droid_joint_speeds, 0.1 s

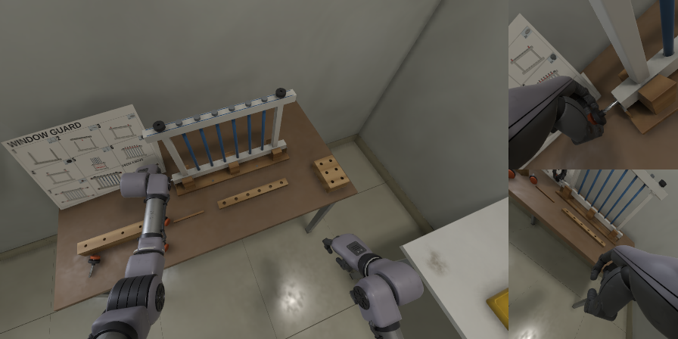R joints -28 13 134 19 -68 -12, 316 -267 118, 0 0 -100, 94 35 0, 7, tips 16 31 108, 22 62 110, 5 44 74, -11 40 66, -27 38 59. L joints 33 2 52 -8 -48 12, 661 320 65, 0 4 -100, -98 -18 -1, 26, tips 15 -27 124, 22 -69 125, 5 -65 124, -12 -42 56, -28 -40 51. Torso joints 477. Base. Head -6 60. Camera 226 -7 854, 50 -6 -87, -11 -99 0

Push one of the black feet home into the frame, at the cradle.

[0.00, 0.03, 0.00, 0.01, 0.01, 0.02, 0.93, 0.000, 0.000, 0.000, 0.000, 0.000, 0.000, 0.000, 0.000, 0.000, 0.000, 0.000, 0.000, 0.000, 0.000, 0.000, 0.06, -0.12, -0.11, -0.16, 0.04, 0.11, 0.89, 0.000, 0.000, 0.000, 0.000, 0.000, 0.000, 0.000, 0.000, 0.000, 0.000, 0.000, 0.000, 0.000, 0.000, 0.000, 0.000, 0.000, 0.000, 0.00, 0.00, 0.00]
